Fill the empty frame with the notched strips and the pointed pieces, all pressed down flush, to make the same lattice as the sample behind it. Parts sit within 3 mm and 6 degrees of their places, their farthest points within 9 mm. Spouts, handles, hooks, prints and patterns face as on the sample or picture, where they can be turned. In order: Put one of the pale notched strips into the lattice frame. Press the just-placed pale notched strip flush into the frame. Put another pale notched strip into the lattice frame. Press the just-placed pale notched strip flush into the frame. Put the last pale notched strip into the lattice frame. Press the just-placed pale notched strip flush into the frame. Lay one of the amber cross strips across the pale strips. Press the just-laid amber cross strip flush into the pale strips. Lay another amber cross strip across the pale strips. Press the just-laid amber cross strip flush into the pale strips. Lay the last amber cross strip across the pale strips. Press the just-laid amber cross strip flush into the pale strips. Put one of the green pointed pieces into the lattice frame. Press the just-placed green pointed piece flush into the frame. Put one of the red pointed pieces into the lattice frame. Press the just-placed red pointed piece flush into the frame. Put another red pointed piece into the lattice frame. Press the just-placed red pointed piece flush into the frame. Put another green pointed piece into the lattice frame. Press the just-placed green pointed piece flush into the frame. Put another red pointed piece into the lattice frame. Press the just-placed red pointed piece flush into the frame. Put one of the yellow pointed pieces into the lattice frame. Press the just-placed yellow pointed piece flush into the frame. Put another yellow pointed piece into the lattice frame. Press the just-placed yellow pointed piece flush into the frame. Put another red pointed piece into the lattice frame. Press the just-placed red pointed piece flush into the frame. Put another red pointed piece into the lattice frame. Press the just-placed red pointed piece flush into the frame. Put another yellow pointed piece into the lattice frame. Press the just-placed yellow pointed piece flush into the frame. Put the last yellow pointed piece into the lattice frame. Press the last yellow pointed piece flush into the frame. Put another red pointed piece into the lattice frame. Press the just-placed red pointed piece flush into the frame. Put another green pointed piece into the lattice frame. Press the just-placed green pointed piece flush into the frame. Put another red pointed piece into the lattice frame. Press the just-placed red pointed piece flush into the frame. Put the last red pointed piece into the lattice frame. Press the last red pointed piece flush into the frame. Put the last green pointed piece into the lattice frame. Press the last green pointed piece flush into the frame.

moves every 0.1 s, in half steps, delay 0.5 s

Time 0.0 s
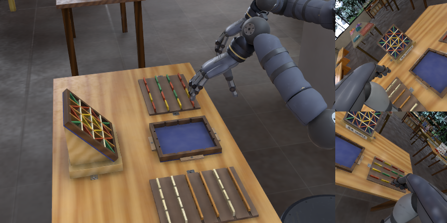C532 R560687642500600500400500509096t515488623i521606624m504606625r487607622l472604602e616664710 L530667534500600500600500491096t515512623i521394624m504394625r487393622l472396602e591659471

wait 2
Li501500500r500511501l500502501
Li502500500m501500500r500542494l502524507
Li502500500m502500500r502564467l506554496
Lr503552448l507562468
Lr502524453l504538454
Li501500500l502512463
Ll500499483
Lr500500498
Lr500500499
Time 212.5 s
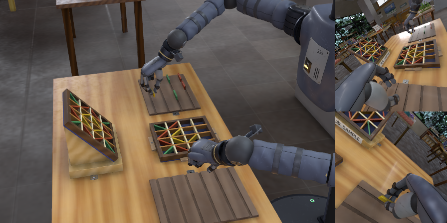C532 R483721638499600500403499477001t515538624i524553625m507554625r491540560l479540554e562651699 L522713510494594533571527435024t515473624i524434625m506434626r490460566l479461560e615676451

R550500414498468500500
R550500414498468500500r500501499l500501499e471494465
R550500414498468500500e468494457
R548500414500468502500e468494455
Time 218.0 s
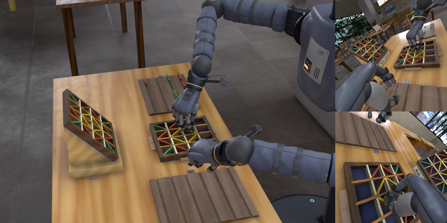C532 R514729581500600499440499420000t515540624i524550625m507551625r491541564l479540558e544653675 L522713510494594533571528435024t515473624i524434625m506434626r490460566l479461560e615676451

R500498500500500500500t500493500i501508500m500510501r500500502l500500502
R500484500500502500500t500488501i500513500m500515501
R499468506500504500500t500487501i500513500m500513501r500500502
R499462532500512500500t500492500i499510500r500500502l500500501
R501464562500520500500t500497500e533480555
R499478586500524500500l501500501e544488566
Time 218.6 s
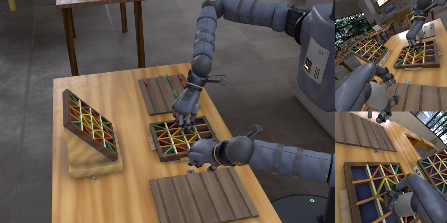C532 R514728581500600500440500420000t515539624i524553626m506553625r490540563l479539557e544653675 L522713510494594533571527435024t515473624i524434625m506434626r490460566l479461560e615676451

R500494598500524500500e554500573
R499500602500524500500e560506571
R499500602500524498500
R499500602500526498500
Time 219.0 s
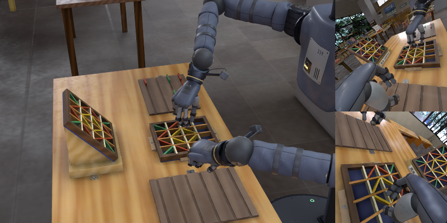C532 R514721588500600499433499426024t515527624i524566625m506566626r490540566l478539559e548649682 L522713510494594533571528435024t515473624i524434625m506434626r490460566l479461560e615676451

R499498602502526500500
R499498600502524500500
R499498600500524500500
R499500602500526500500
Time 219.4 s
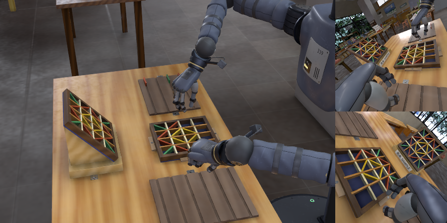C532 R514720608500600499422499438024t515527625i524566625m506566626r490540566l479539560e557650694 L522713511494594533571528435024t515473624i524434625m506434626r490460566l479461560e615676451

R501500602502526498500
R499500602502524498500
R497500600500524500500
R500504596500524500500
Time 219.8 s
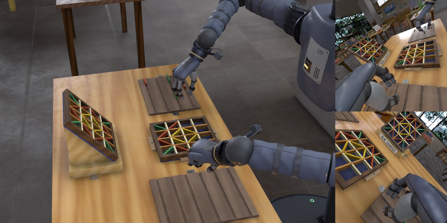C532 R514720630500600499411500454024t515527625i524566625m506566626r490540566l479539560e574652708 L522713511494594533571528435024t515473624i524434625m506434626r490460566l479461560e615676451

R501510584502522500500
R499520554502514500500
R498526522500506500500
R499518506
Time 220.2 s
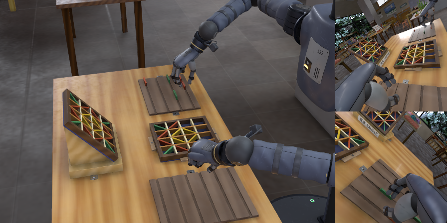C532 R514720653500600500404500472024t515527625i524566625m506566626r490540566l479539560e591656716 L522713510494594533571528435024t515473624i524434625m506434626r490460566l479461560e615676451

hold
hold
hold
hold
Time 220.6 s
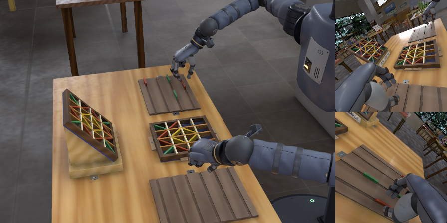C532 R514724669500600499401500486024t515527625i523566625m506566626r490540566l479539560e601657719 L522713511494594533571527435024t515473624i524434625m506434626r490460566l479461560e615676451

R498516498t500506500i500495500m500494500
R496530498502502500500
R496530498t500506500i500495500m500494500
R498524498t500505500i500495500m500494500
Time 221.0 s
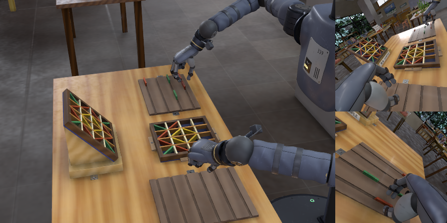C532 R514725669500600500401500486024t515527625i523566625m506566626r490540566l479539560e601657719 L522713511494594533571527435024t515473624i524434625m506434626r490460566l479461560e615676451

Rt500505500i500495500m500494500
Rt500505500i500495500m500494500
Rt500506500i500494500m500494500
R500504502t500501499i500494500m500499499
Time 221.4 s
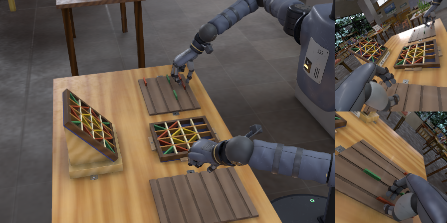C532 R513729668500600500401500487013t515533625i524562625m506560626r490540566l479539560e599657718 L522713511494594533571527435024t515473624i524434625m506434626r490460566l479461560e615676451

Rt500503499m500498499
Rt501510497i499498499m500495498r500500499l500500499
Rt501516495i499496497m500492496r500500497l500500497
Rt502521492i498494496m499490495
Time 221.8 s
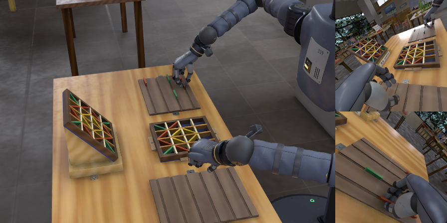C532 R513731668500600500401500487005t515536625i524557626m506555626r490540566l479539560e598657718 L522713510494594533571528435024t515473624i524434625m506434626r490460566l479461560e615676451

R502500500t502519493i498493497r500500497
R500486500r500500497l501501498
R500468496500498500500i499492497l501501498
R500454476500490500500r500500497l501501498
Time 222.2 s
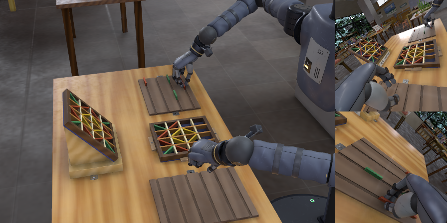C532 R513731668500600500401500487002t515537625i524554626m506554626r490540566l479539559e598657718 L522713510494594533571528435024t515473624i524434625m506434626r490460566l479461560e615676451

R500448450500480502500r500500497l500500498
R499466422500472502500
R498488403498468500500t501518493r500501497l500500498
R499498396498468500500
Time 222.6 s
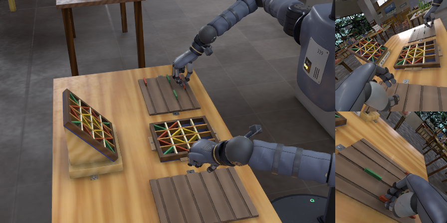C532 R513728668500600501401500486001t515538624i523555625m506554626r490540561l479540555e599657718 L522713511494594533571527435024t515473624i524434625m506434626r490460566l479461560e615676451

R501498398500468500500
R501498396500468502500r500501499l500501499e429490468
R499498396498468502500e427488462
R499500398498470502500e426488453
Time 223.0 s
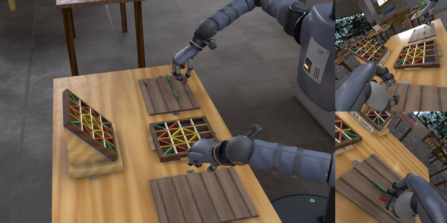C532 R513720652499600500406499467001t515538624i524554625m506554626r490540559l479540553e592656716 L522713511494594533571527435024t515473624i524434625m506434626r490460566l479461560e615676451

R499500398498470502500r499501499l500501499
R501498398498468500500
R501498398498468500500
R500504402500470502500
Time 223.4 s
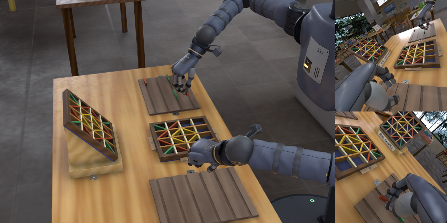C532 R513720632499600500415499448001t515538624i524554625m506554626r490542557l478541552e580655712 L522713510494594533571528435024t515473624i524434625m506434626r490460566l479461560e615676451

R499510414500474502500
R501520446498484502500e467504461
R502528478498494500500
R500518498
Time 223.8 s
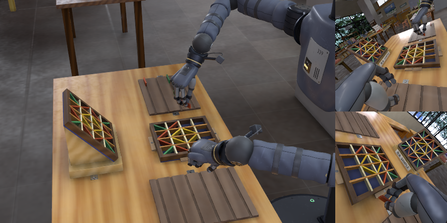C532 R513720606499600498432498427001t515538624i524554625m506554626r490542556l478542551e560653697 L522713511494594533571527435024t515473624i524434625m506434626r490460566l479461560e615676451

R500506502
hold
hold
R500502500496496498500
